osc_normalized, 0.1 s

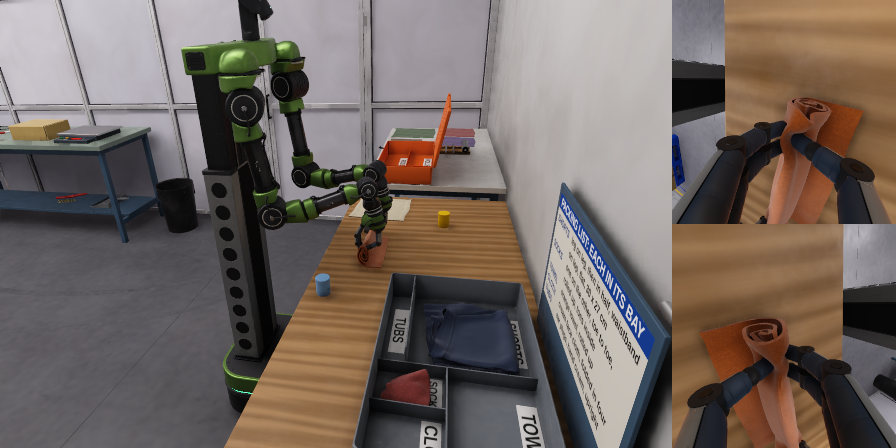R 424 -91 72, -38 6 -92, -92 9 39, 8, tips 0 -19 143, 12 6 148, -12 6 148. L 425 85 72, -39 -5 -92, 92 7 -39, 3, tips 0 16 144, 12 -4 147, -12 -4 148. Base. Camera 684 -1526 849, -22 88 -42, 97 22 -5

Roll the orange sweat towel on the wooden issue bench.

[0.027, 0.000, -0.007, 0.008, 0.086, 0.000, 1.00, 0.000, 0.000, 0.000, 0.000, 0.000, 0.000, 0.000, 0.000, 0.000, 0.026, 0.003, -0.008, -0.007, 0.087, 0.000, 0.99, 0.000, 0.000, 0.000, 0.000, 0.000, 0.000, 0.000, 0.000, 0.000, 0.000, 0.000, 0.000]
